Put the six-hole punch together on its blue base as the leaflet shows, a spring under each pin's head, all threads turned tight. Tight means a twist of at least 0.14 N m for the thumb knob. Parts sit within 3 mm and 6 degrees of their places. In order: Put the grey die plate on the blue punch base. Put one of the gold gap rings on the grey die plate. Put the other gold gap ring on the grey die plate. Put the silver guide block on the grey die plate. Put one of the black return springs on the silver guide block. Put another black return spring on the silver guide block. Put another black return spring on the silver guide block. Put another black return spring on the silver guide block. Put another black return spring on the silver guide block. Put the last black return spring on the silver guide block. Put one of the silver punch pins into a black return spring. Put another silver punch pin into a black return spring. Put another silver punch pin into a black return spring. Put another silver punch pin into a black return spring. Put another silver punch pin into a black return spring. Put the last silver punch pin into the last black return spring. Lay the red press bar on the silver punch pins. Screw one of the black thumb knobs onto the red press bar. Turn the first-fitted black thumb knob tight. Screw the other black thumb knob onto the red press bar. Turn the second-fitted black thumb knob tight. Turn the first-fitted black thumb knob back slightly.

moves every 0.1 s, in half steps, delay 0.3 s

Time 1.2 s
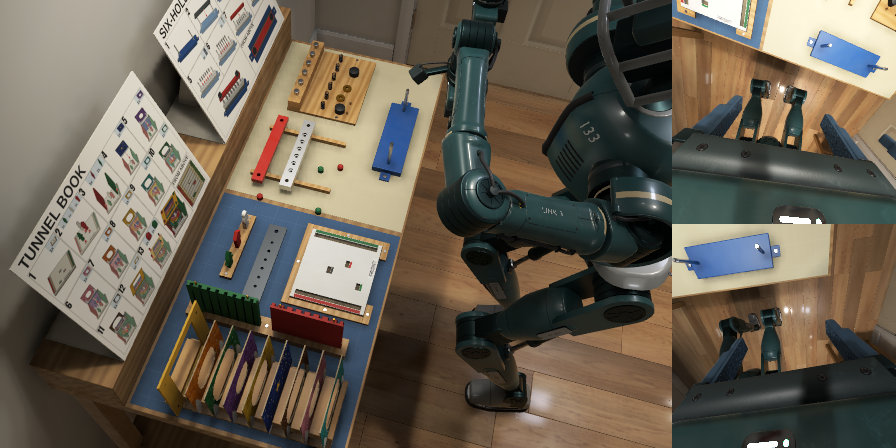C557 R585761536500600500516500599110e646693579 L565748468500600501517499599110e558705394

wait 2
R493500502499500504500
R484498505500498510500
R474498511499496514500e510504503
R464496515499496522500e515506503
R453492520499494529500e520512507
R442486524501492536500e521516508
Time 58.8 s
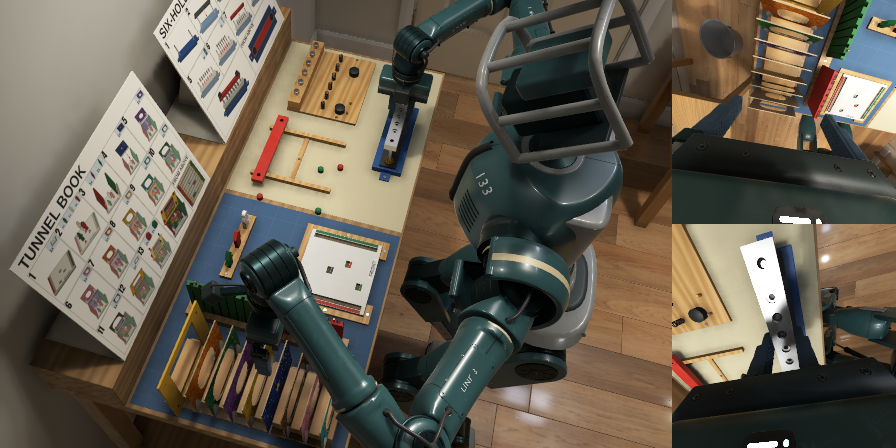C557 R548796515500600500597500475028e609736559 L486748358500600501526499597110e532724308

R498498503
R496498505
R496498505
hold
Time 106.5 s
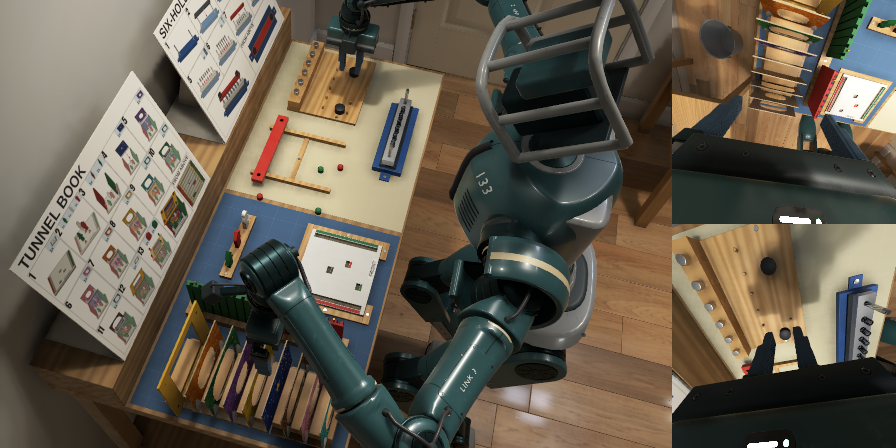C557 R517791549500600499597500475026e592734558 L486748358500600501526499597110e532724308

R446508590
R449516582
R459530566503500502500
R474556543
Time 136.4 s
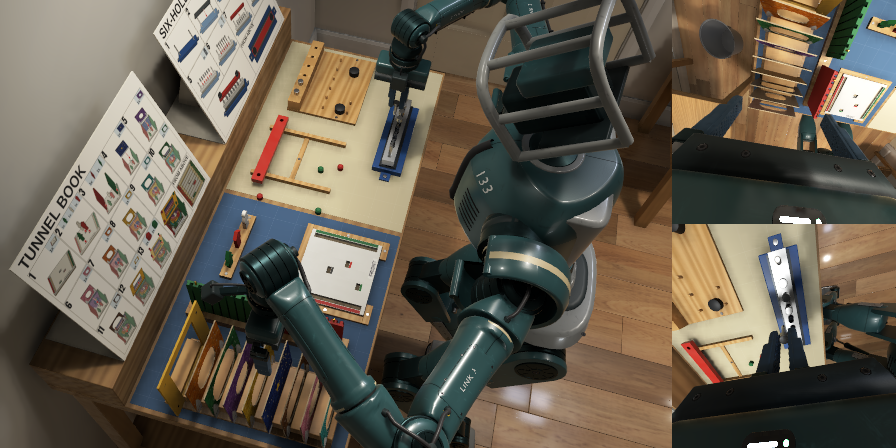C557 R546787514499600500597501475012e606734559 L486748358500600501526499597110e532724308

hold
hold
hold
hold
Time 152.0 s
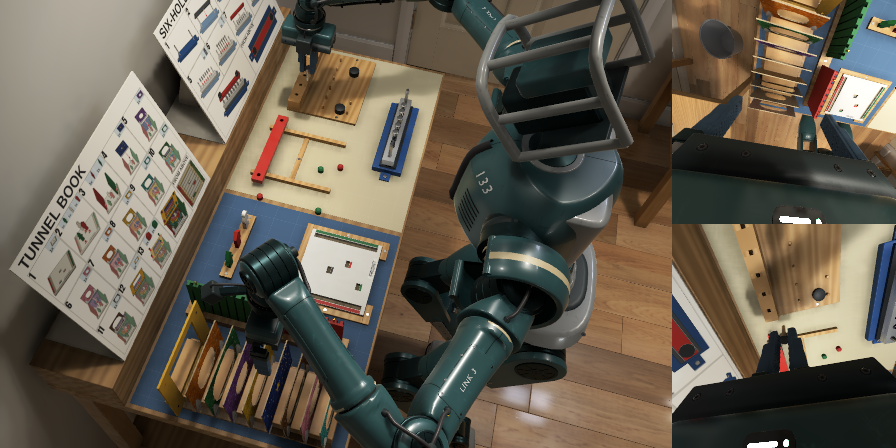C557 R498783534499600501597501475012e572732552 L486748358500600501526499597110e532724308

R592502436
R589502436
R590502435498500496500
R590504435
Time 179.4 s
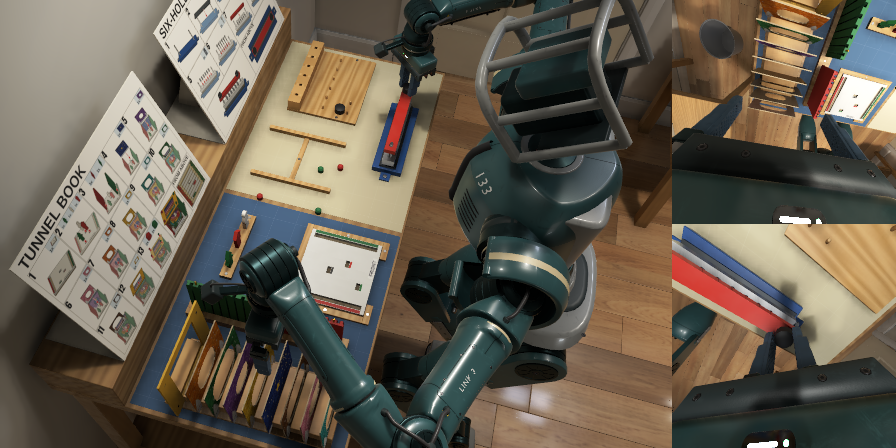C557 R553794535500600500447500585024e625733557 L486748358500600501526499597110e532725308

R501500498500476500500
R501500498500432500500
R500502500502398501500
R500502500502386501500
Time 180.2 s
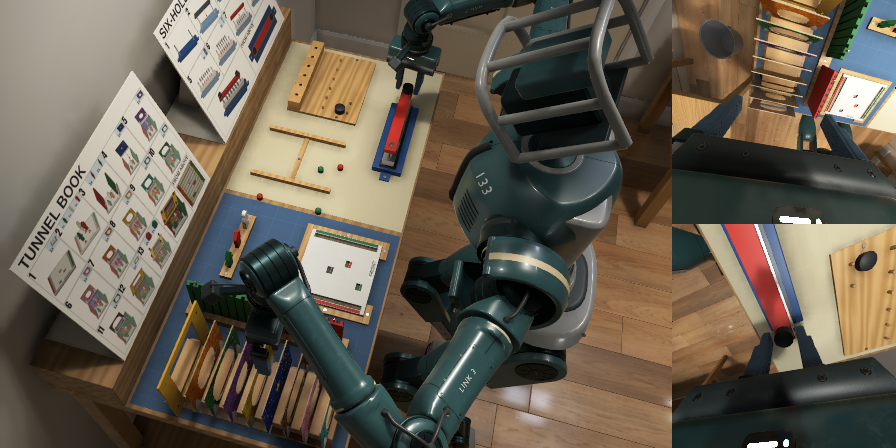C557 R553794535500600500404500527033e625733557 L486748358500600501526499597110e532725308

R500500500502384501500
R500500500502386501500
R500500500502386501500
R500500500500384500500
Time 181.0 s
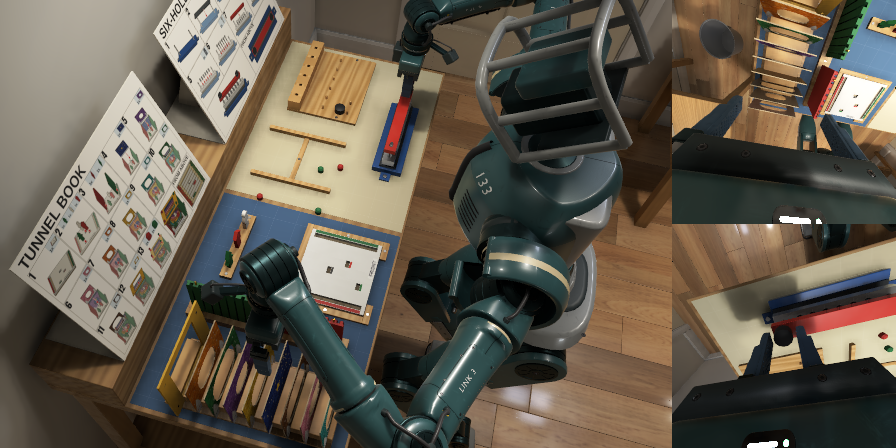C557 R553794535500600500483500401033e625733557 L486748358500600501526499597110e532725308

R500502500500386500500
R500500500500384500500
R500500500502384501500e502504501
R500500500500384503500
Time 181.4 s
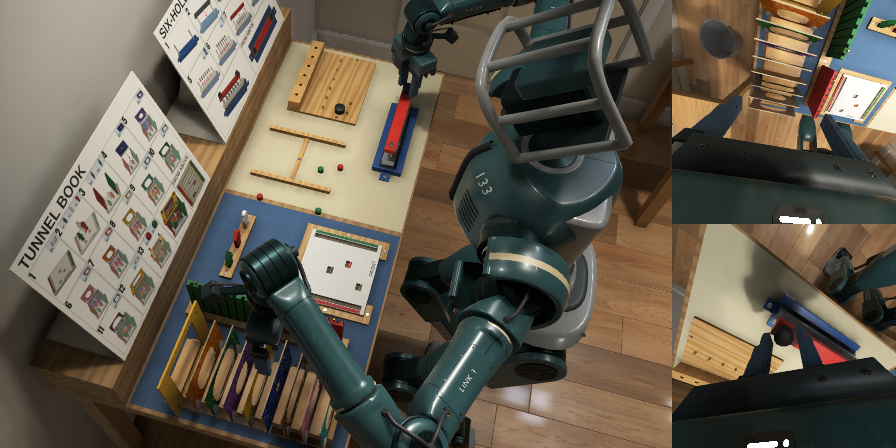C557 R553794535500600500562500422033e625733557 L486748358500600501526499597110e532725308

R500500500502386501500
R500500500502386501500
R501500498500384500500
R500500500500384500500
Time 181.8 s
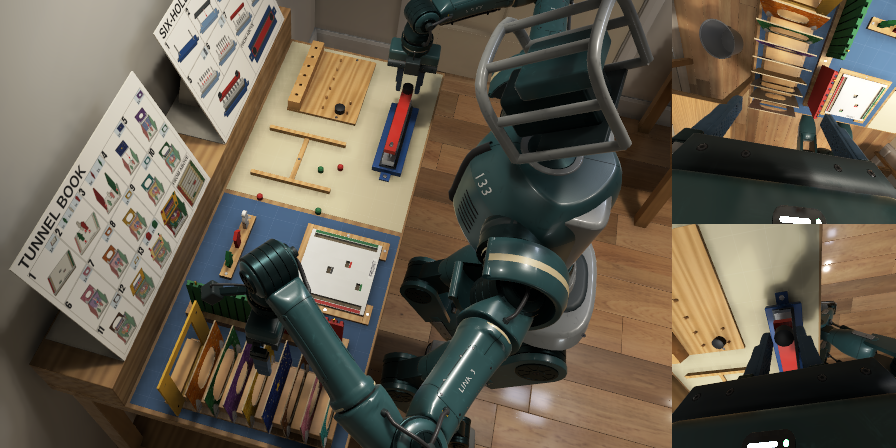C557 R553794535500600500600500493033e625733557 L486748358500600501526499597110e532725308

R500500500502384501500
R500500500502386501500
R500500500502384501500
R500500500500384500500
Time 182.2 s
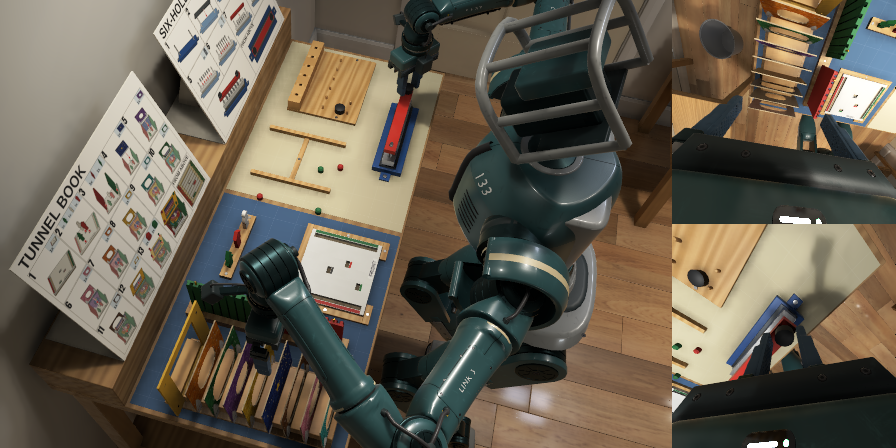C557 R553794535500600500572500570033e625733557 L486748358500600501526499597110e532725308

R500500500500408500500
R500500500500454500500
hold
hold
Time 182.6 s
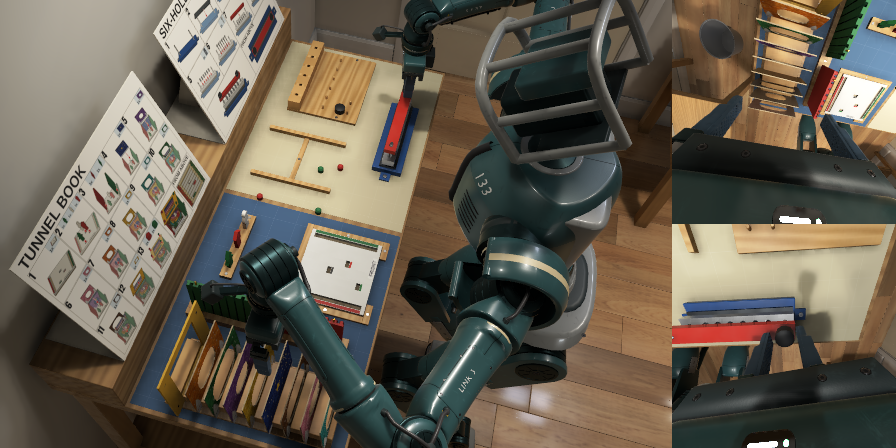C557 R553794535500600500498500600033e625733557 L486748358500600501526499597110e532725308

R500500500500500500467
hold
hold
hold
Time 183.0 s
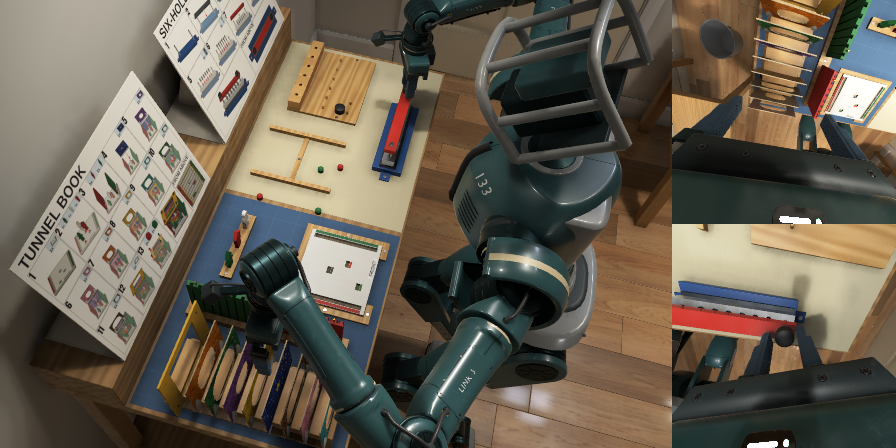C557 R553794535500600500487500599032e625733557 L486748358500600501526499597110e532725308

R501500498500508500500
R501500498500546500500
R501500498498588499500
R501500498498610499500
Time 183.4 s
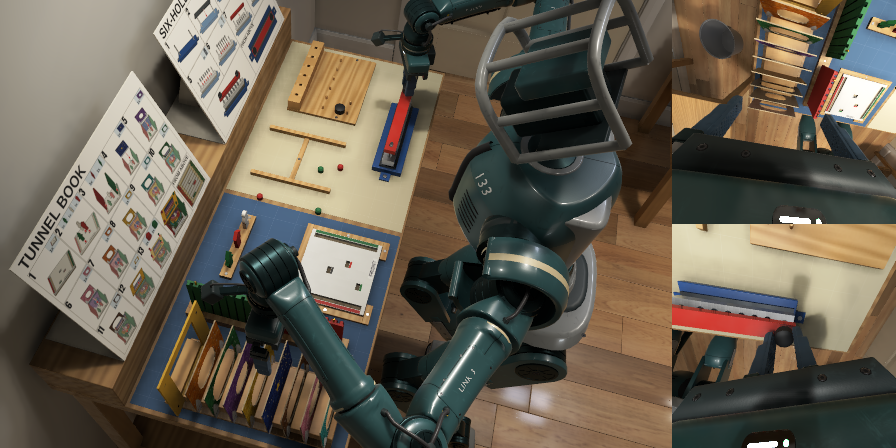C557 R553794535500600500487500599025e625733557 L486748358500600501526499597110e532725308

R501500498498616499500
R501500498498618499500
R501500498498616499500
R500500497498616499500
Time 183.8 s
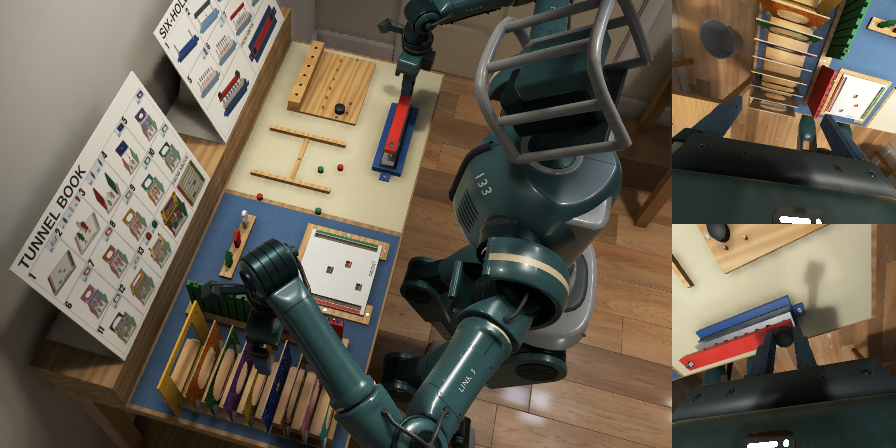C557 R553794535500600500556500583025e625732557 L486748358500600501526499597110e532725308

R500500497498616499500
R500500497497616500500
R500500497497614500500
R500500497496614499500
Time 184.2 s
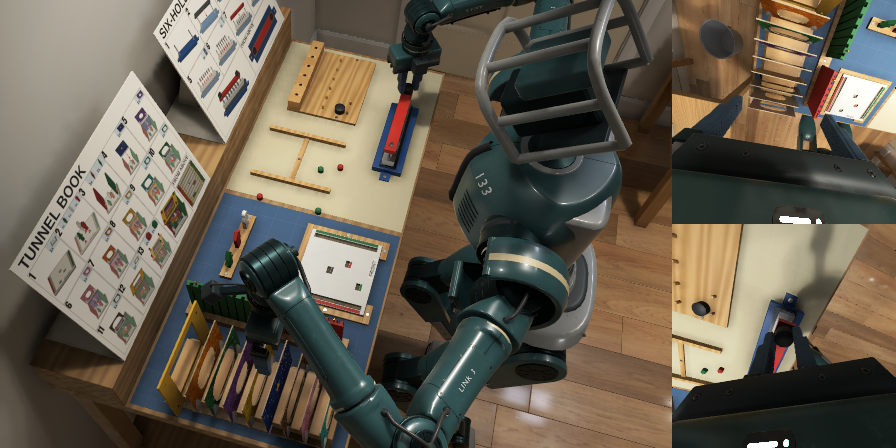C557 R553794535500600501597500523025e625732557 L486748358500600501526499597110e532725308

R500500497497616498500
R500500497498616499500
R498500499498616499500
R498500499498616499500
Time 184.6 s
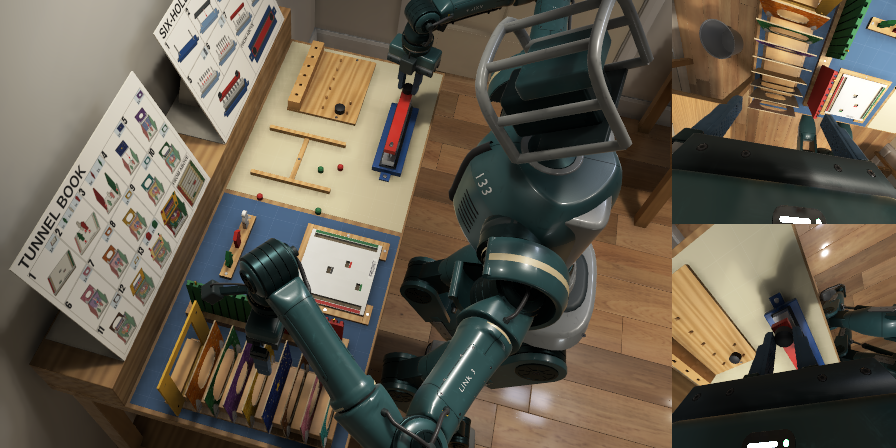C557 R553794535500600500583500444025e625732557 L486748358500600501526499597110e532725308

R498500499498616499500
R498500499497616500500
R498500499497616500500
R498500499497616500500e499506502
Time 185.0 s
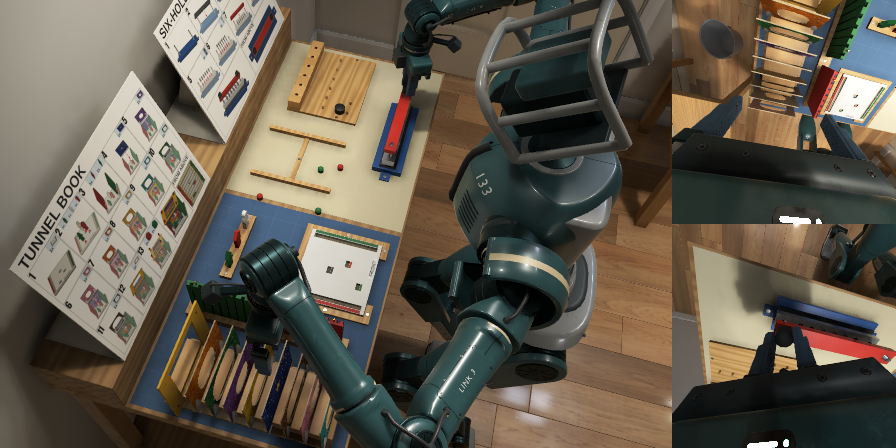C557 R553794535500600501514501401025e625732557 L486748358500600501526499597110e532725308

R498500499497614500500
R498500499497614500500
R498500499497616500500
R498500499497616500500
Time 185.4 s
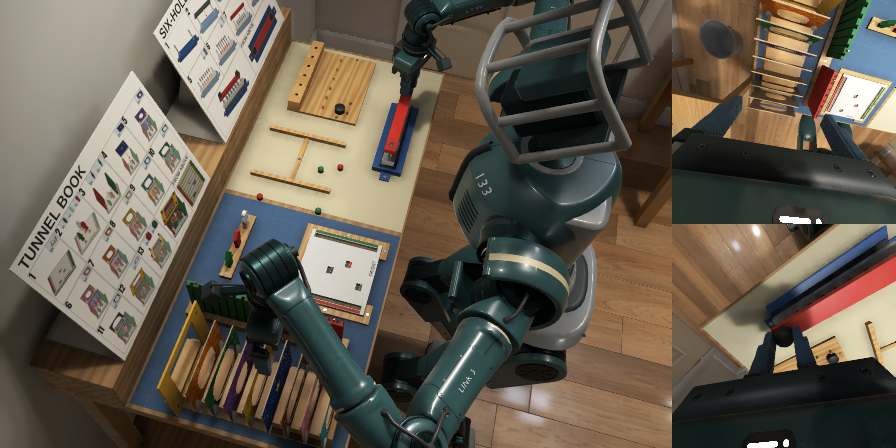C557 R553794535500600501436501424025e625732557 L486748358500600501526499597110e532725308

R498502499497616500500
R500502500497616500500
R500502500498616499500
R500502500498616499500
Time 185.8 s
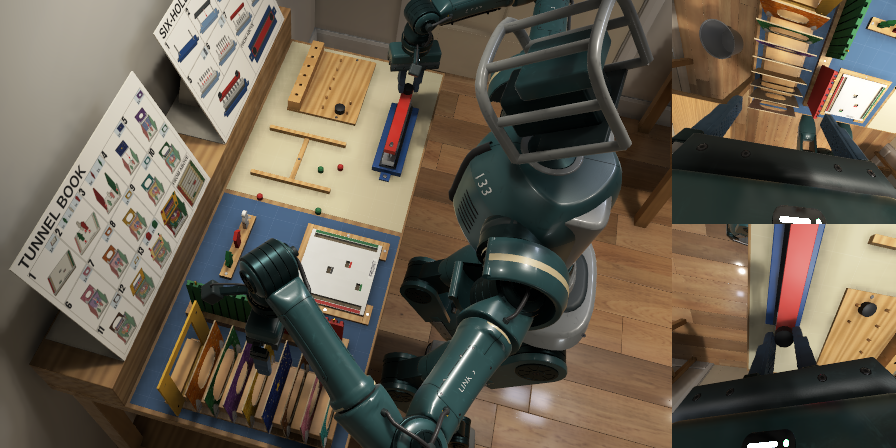C557 R553794535500600500400500496025e625732557 L486748358500600501526499597110e532725308

R500502500498608499500
R500500500498568499500
R500500500498526499500
hold
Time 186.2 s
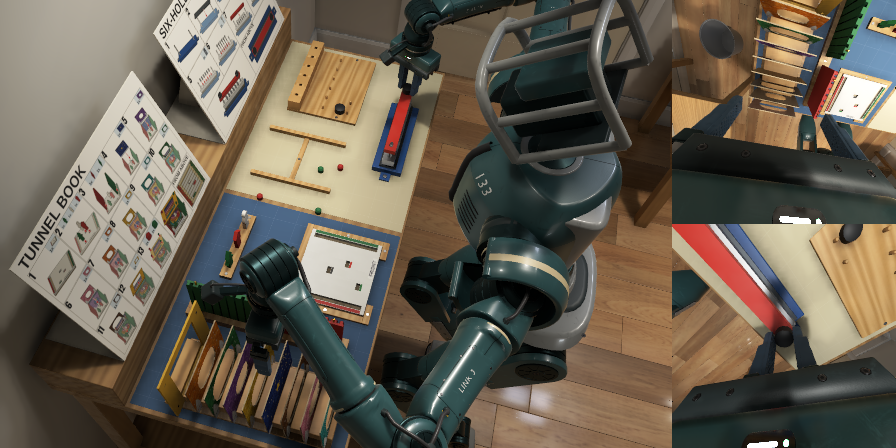C557 R553794535499600500430500571025e625732557 L486748358500600501526499597110e532725308

hold
R500500500498500499510
R500500500498500499508
hold
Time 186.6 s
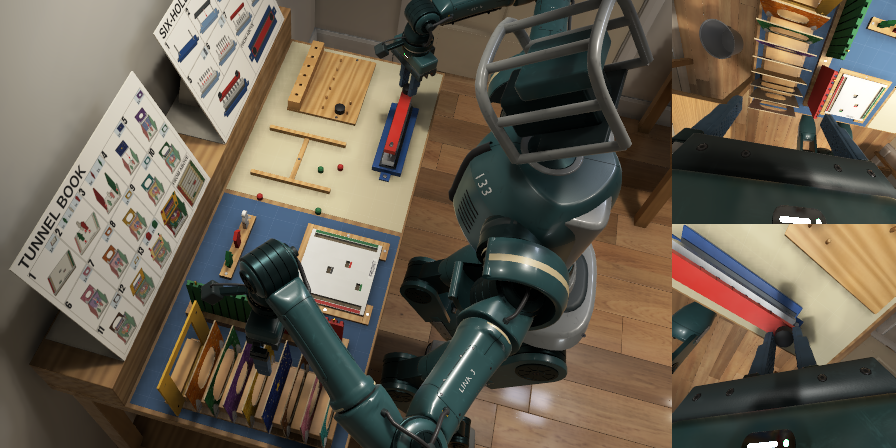C557 R553794535499600500446499584025e625732557 L486748358500600501526499597110e532725308

hold
R500500500500492500500
R500500500500450500500
R500500500502404501500
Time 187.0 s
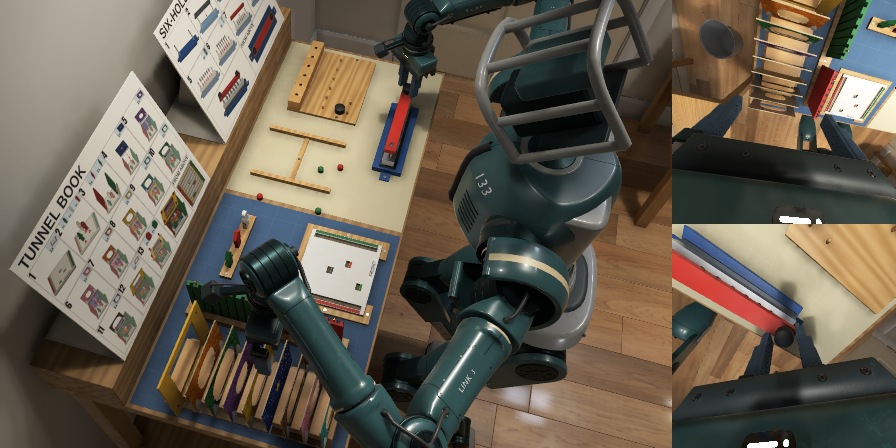C557 R553794535500600500446500584033e625732557 L486748358500600501526499597110e532725308

R500502500502380501500
R500502500502376501500
R500500500500376500500
R500498500502376501500
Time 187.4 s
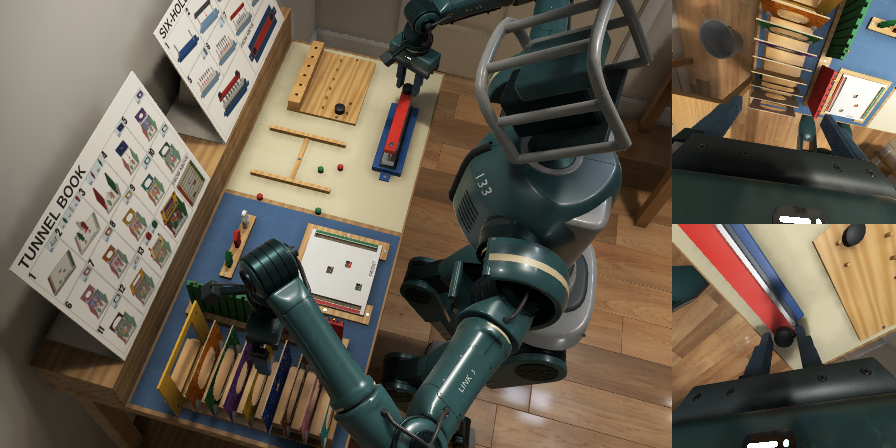C557 R553794535500600500415500552033e625732557 L486748358500600501526499597110e532725308

R500500500500376503500e502504501
R500500500500376503500
R500500500502374501500
R501500498502376501500
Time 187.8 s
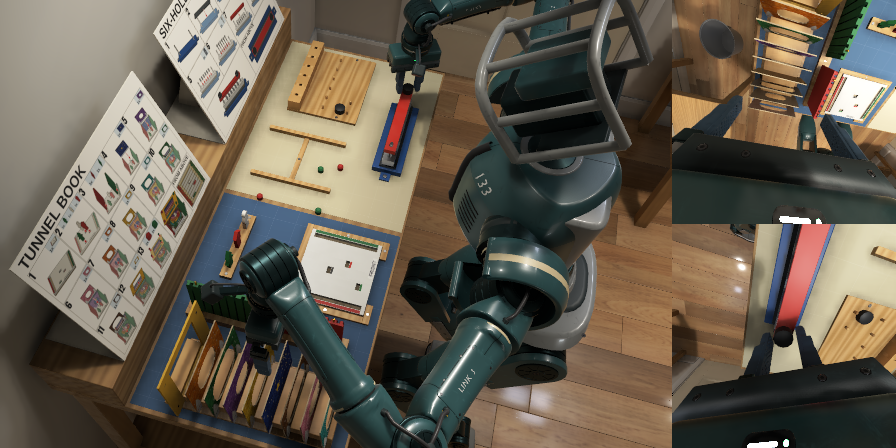C557 R553795535500600500410500455033e625732557 L486748358500600501526499597110e532725308

R500500500502376501500
R500500500502376501500
R500500500502374501500
R500500500500376500500
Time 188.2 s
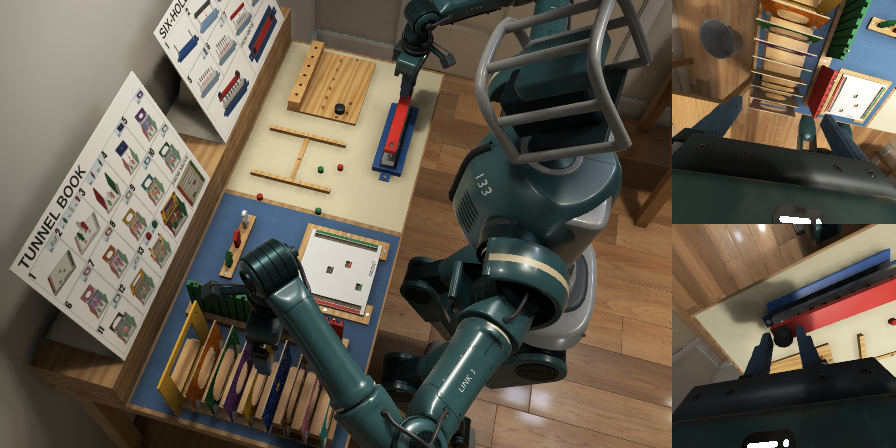C557 R553794535500600500468500405033e625732557 L486748358500600501526499597110e532725308

R500500500500376500500
R500500500502376501500
R500500500500374503500
R500500500502376501500
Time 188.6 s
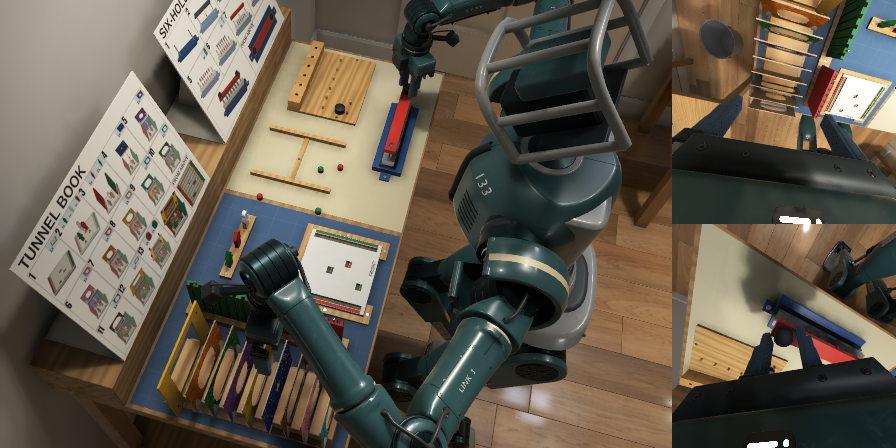C557 R553794535500600500555500416033e625732557 L486748358500600501526499597110e532725308

R500500500502376501500
R500500500500376500500
R500500500500376500500
R500500500502376501500e499506502
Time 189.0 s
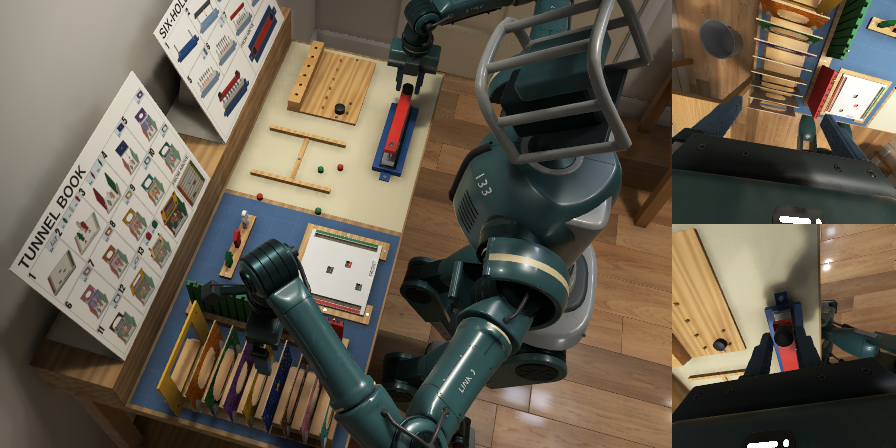C557 R553795535500600500600500502033e625732557 L486748358500600501526499597110e532725308

R500500500502376501500
R500500500502374501500
R500500500500374500500
R500500500500384500500
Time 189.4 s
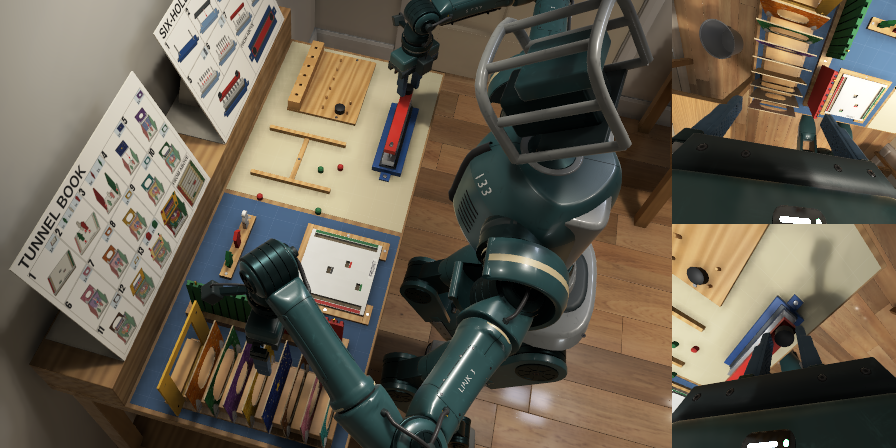C557 R553794535500600500569500572033e625732557 L486748358500600501526499597110e532725308

R500500500500426500500
hold
R500500500500496500500
hold
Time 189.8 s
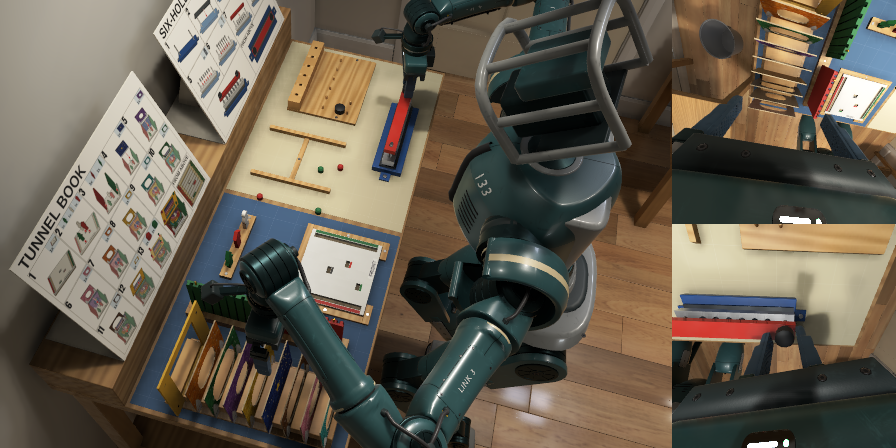C557 R553795535500600500492500600033e625732557 L486748358500600501526499597110e532725308

R500500500500500500467
hold
hold
hold
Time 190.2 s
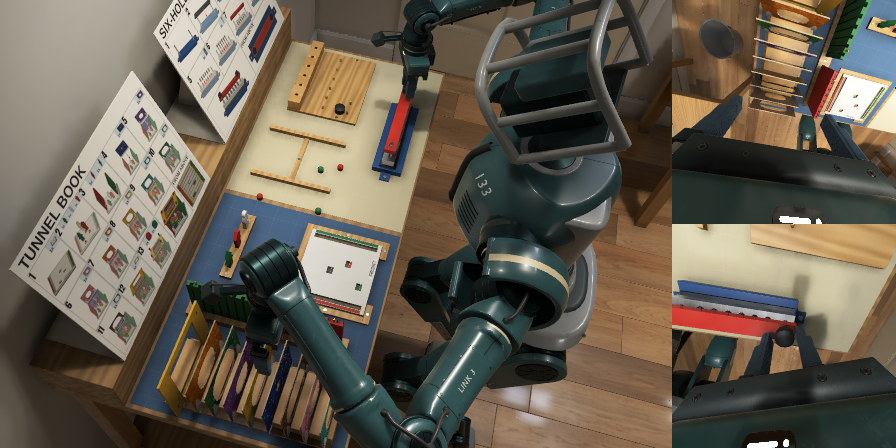C557 R553794535500600500487500599031e625732557 L486748358500600501526499597110e532725308

R500500500500508500500
R500500500500546500500
R500500500500588500500
R501500498498610499500
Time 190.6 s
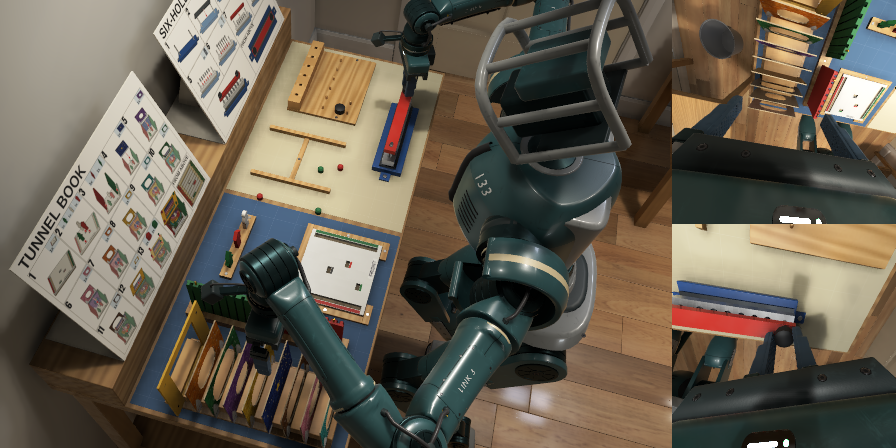C557 R553795535500600500487500599024e625732557 L486748358500600501526499597110e532725308

R501500498498614499500
R501500498498616499500
R501500498498616499500
R500500497498616499500
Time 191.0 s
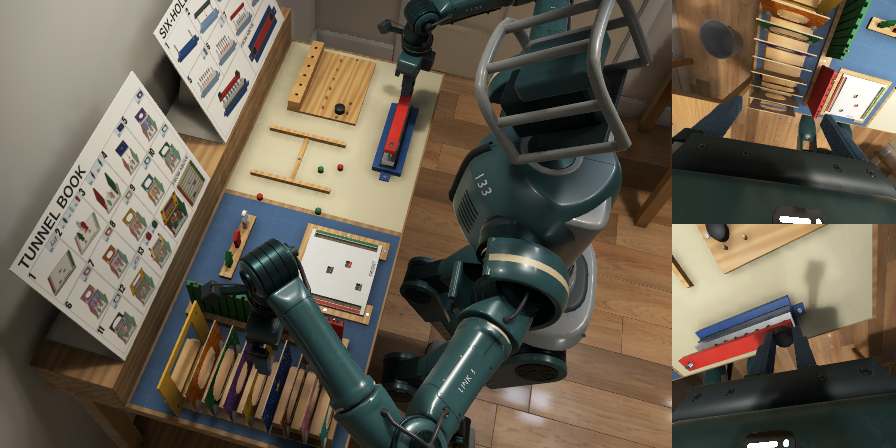C557 R553795535500600500547500588024e625732557 L486748358500600501526499597110e532725308

R500500497498616499500
R500500497498614499500
R500500497498614499500
R500500497498616499500e500508500 Le498500499
